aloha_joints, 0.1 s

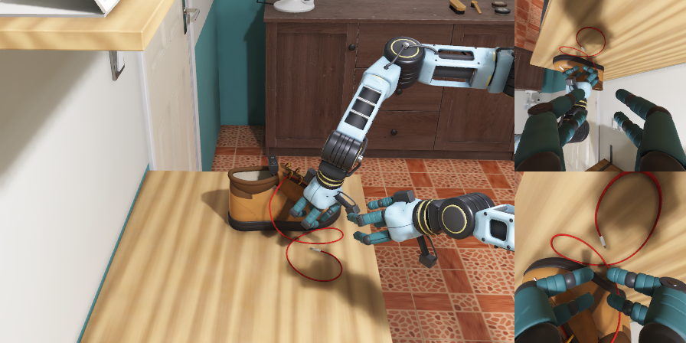R joints 96 18 -113 78 -98 78 -158, 565 -126 74, 19 -25 -95, 77 64 -1, 14, tips 19 -15 109, 19 15 109, -19 16 109, -19 -16 109. L joints 113 64 -122 125 -99 16 102, 502 82 218, 50 -70 -50, 81 58 0, 41, tips 19 28 131, 19 -28 131, -19 -29 131, -19 28 131. Torso joints 673. Base. Camera 789 982 875, -8 -86 -51, -100 9 0
[1.977, 1.111, -2.125, 2.177, -1.724, 0.281, 1.787, 0.36, 0.019, 0.028, 0.131, 0.019, -0.028, 0.131, -0.019, -0.029, 0.131, -0.019, 0.028, 0.131, 1.674, 0.322, -1.964, 1.365, -1.708, 1.362, -2.759, 0.12, 0.019, -0.015, 0.109, 0.019, 0.015, 0.109, -0.019, 0.016, 0.109, -0.019, -0.016, 0.109, 0.673, 0.000, 0.000, 0.000]

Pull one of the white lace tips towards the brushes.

[2.036, 1.106, -2.090, 2.162, -1.563, 0.336, 1.691, 0.36, 0.019, 0.028, 0.131, 0.019, -0.028, 0.131, -0.019, -0.029, 0.131, -0.019, 0.028, 0.131, 1.581, 0.346, -1.918, 1.256, -1.621, 1.282, -2.905, 0.13, 0.019, -0.015, 0.109, 0.019, 0.015, 0.109, -0.019, 0.015, 0.109, -0.019, -0.015, 0.109, 0.673, 0.000, 0.000, 0.000]
